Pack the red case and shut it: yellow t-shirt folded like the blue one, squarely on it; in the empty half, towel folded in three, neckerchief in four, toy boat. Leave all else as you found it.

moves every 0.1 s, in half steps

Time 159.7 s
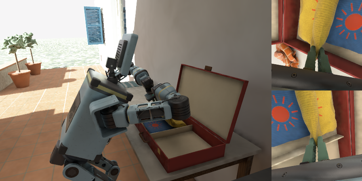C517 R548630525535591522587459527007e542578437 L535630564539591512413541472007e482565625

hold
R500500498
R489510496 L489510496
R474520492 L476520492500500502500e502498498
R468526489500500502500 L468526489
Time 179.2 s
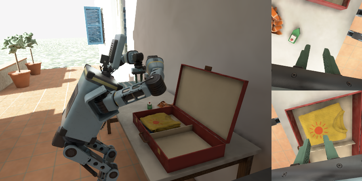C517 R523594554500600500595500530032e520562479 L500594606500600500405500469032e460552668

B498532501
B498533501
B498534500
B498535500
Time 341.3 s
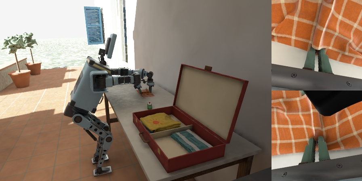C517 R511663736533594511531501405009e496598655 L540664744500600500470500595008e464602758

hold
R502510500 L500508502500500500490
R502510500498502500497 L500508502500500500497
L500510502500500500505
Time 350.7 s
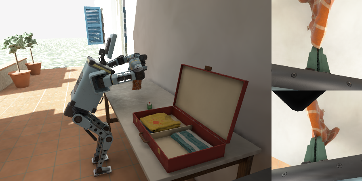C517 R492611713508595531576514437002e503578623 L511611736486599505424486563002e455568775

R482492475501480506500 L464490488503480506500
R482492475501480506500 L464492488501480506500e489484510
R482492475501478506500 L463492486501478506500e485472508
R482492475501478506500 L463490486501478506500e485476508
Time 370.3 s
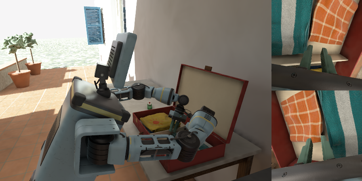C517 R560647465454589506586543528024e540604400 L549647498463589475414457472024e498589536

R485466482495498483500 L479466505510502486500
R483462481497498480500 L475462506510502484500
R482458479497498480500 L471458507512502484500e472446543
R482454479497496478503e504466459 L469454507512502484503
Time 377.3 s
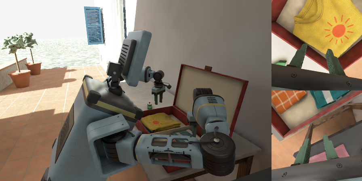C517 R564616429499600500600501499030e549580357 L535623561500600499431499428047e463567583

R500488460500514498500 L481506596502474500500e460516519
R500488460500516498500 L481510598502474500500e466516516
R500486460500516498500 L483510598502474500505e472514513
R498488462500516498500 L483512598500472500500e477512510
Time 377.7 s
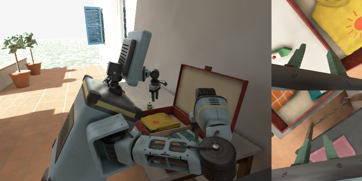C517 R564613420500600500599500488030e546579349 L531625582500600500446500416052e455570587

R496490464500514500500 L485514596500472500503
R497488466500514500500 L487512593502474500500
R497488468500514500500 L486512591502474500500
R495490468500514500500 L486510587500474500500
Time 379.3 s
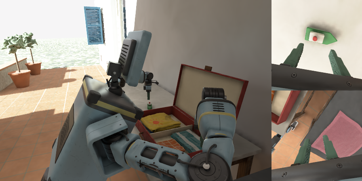C517 R562606400500600501591500458030e534579333 L524640633500600500495500400062e463581586

hold
L502502500
L502508502
L504516501
L504522501
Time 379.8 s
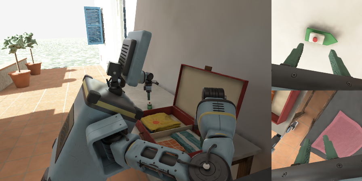C517 R562607400500600501591500458030e534579333 L524642634500600500495500400062e464582586

L504528501500500500497
L505530503
L507532503
L504532501
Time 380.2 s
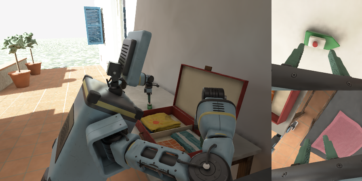C517 R562607400500600500591500458030e534579333 L525648634500600500495500400059e466585585

L502532500
L500530500
L500528500
L500524500
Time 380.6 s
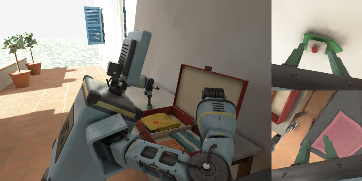C517 R562607400500600500591500458030e534579333 L526655634500600500495500400059e467588585

L500520500
L500512500
hold
hold
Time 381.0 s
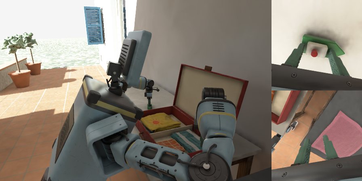C517 R562607400500600500591500458030e534579333 L526658634500600500495500400059e467590585

hold
L500500500500500500496
hold
L500500500500500500496
hold
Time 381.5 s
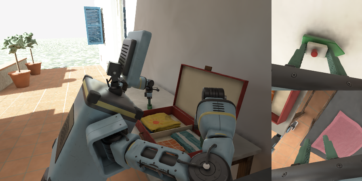C517 R562607400500600500591500458030e534579333 L526657634500600500495500400051e467590585

L500500500500500500497
hold
L500500500500500500496
hold
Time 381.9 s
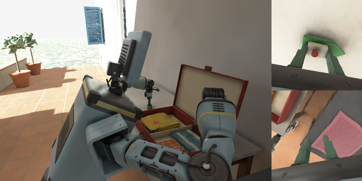C517 R562607400500600500591500458030e534579333 L526657634500600500495500400045e467590585

L500500500500500500496
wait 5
L500478498
L499456494
R500500500 L498444488
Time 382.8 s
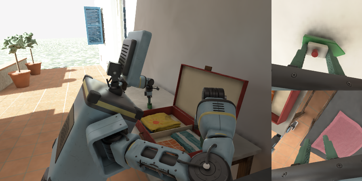C517 R562607400500600500591500458030e534579333 L526653634500600500495500400044e466587586

L501446482e483464505
L502448475500504500500
L501448467500508500500
L500450460500510502500
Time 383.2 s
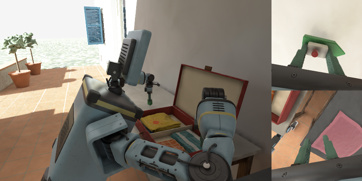C517 R562607400500600500591500458030e534579333 L526642628500600500492500400044e461580587

L503448455498510500500
L504450449498510500500
L503454445500510500500
L504462437500514500500e480476501
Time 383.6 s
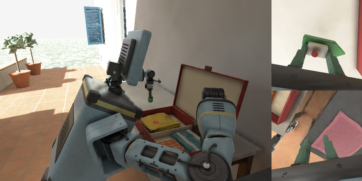C517 R562607400500600500591500458030e534579333 L526631618500600501484501401044e455576588

L505472430498514500500
L508482424498516500500
L509488419500516500500
L509494416500518500500
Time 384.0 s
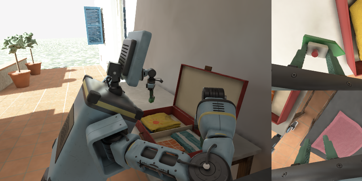C517 R562606400500600501591500458030e534579333 L528627602500600500473500404044e452573588

L508494414498518500500
L510494409498518500500e505486495
L511494407500520500500
L511494405500520500500
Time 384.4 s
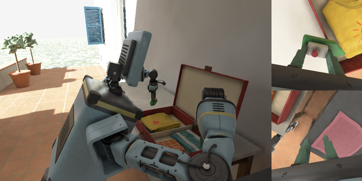C517 R562607400500600500591500458030e534580333 L530626583500600501460501408044e453571587

L511494405498518500500
L511496403498518500500e528482487
L511496403498520500500
L511494403500520500500
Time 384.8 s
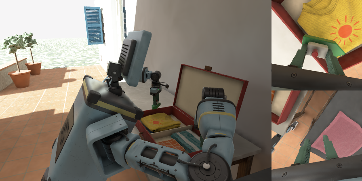C517 R562606400500600500591500458030e534579333 L532625562500600500447500415044e459568585

L511498403500520500500
L513500403498520500500e547480474
L514502400498518500500
L512502401500518500500
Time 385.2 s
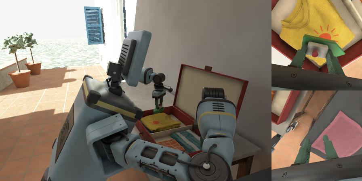C517 R562607400500600500591500458030e534579333 L535624541500600500436500423044e469564580

L513502403500518500500
L513502405498518500500e556486459
L515502402498518500500e555484455
L515502404500518500500e557488450
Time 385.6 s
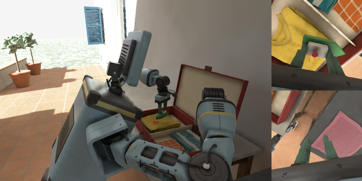C517 R562607400500600500591500458030e534579333 L538625520500600500426500433044e481561571

L513502405500518500500e555490449
L513504407498516500500e552494447
L512504409498516500500e550494443
L512502409500518498500
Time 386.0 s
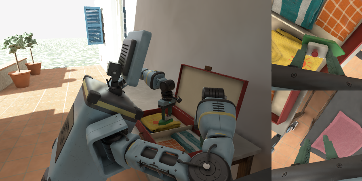C517 R562607400500600500591500458030e534579333 L541626500499600500418499443044e493560559

L512502411500518498500
L512504413500516500500
L513504417498514500500e538500435
L513504419498514500500e534498434
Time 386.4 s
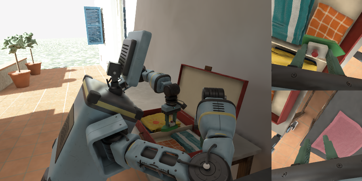C517 R562607400500600500591500458030e534579333 L544627482500600500412500453044e503560545

L512506421500514500500
L512510423500512500500
L515514427500512498500
L515516431500510498500
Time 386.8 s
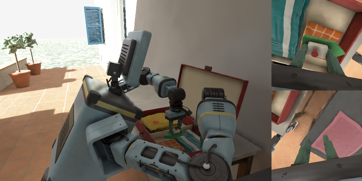C517 R562607400500600500591500458030e534579333 L547629465500600500408500462044e509562531

L514516433500510500500e518512438
L513520439500508500500e515514443
L512522447500508498500e512516451
L510530460e512520460
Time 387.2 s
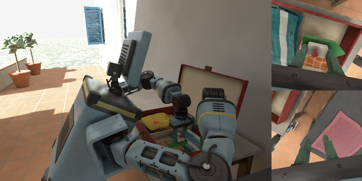C517 R562607400500600500591500458030e534580333 L549633452500600500405500468044e513566518

L507536470498504500500e510522472
L503544481
L502544489
L501528496
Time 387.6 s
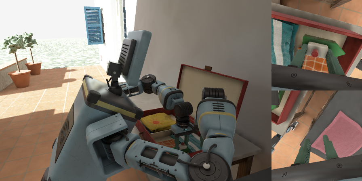C517 R562607400500600500591500458030e534579333 L551642448500600500405500470044e515571514

hold
L500500500
hold
hold
L500508500
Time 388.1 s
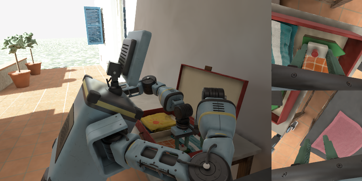C517 R562607400500600500591500458030e534579333 L551643447500600500405500470044e515572514

L500518500
L500528498
L502530498
L502532498
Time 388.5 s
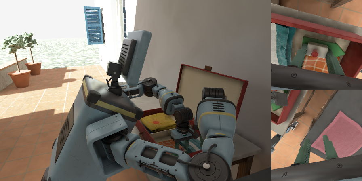C517 R562607400500600500591500458030e534579333 L551649447500600500405500470044e516575513

L502530498
L500528498e503510493
L500522498
L500512500
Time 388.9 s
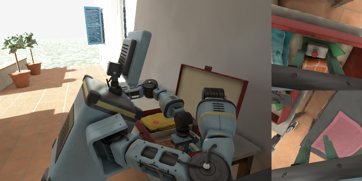C517 R562607400500600500591500458030e534579333 L551654447500600500405500470044e517578512

hold
hold
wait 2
L500502500
L500504500
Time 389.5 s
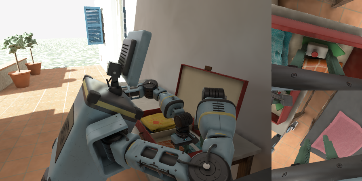C517 R562607400500600501591500458030e534579333 L551655447500600500405500470044e517578512

L500506500
L500504500
L500504500
L500504500
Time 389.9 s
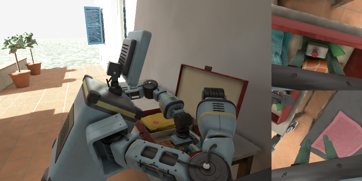C517 R562607400500600500591500458030e534579333 L551656447500600500405500470045e517579512

L500506500
L500500500
hold
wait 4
L500500500500500500510
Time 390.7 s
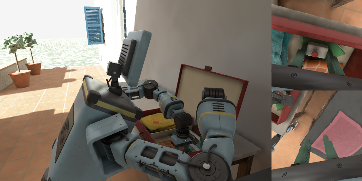C517 R562607400500600500591500458030e534579333 L551656447500600500405500470045e517579512

L500500500500500500507
hold
hold
L500500500500500500506
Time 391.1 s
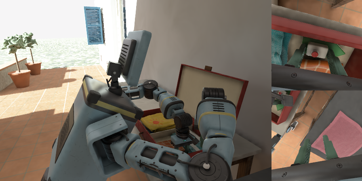C517 R562607400500600500591500458030e534579333 L551656447500600500405500470051e517579512

hold
hold
hold
L500494500
L500484500
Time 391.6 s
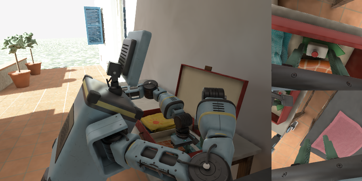C517 R562607400500600500591500458030e534579333 L551655447500600500405500470057e517579512

L500470500500500500504
L500456500
L500444500500500500508
L500438500
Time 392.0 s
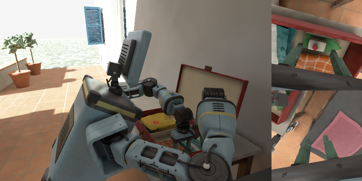C517 R562607400500600501591500458030e534579333 L551647447500600500405500470066e516575513

L501440504500498500500e491462506
L502454512498492498500
L505464517495488497504
L505468521493486497500
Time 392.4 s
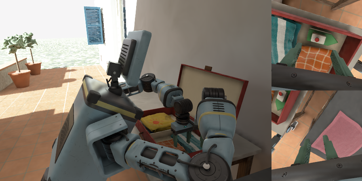C517 R562607400500600501591500458030e534579333 L551636449502600498406501465070e514568516

L506468523493486497500
L506466525493484497500
L506462525491484495504
L506460525491484495500
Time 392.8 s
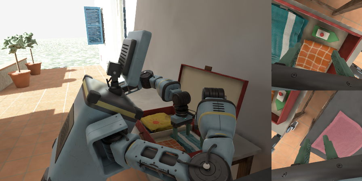C517 R562607400500600501591500458030e534579333 L553628454505600493411501454074e512564524

L506460527491482495503e483476535
L507456529491480495500e479470536
L507456531491480495500
L509454531491480495500
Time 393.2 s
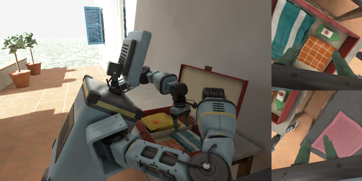C517 R562606400500600501591500458030e534579333 L554619460510599487418501442077e508559532

L511454531491480493504
L513452530491480491500
L510462525492484491500
L504480514
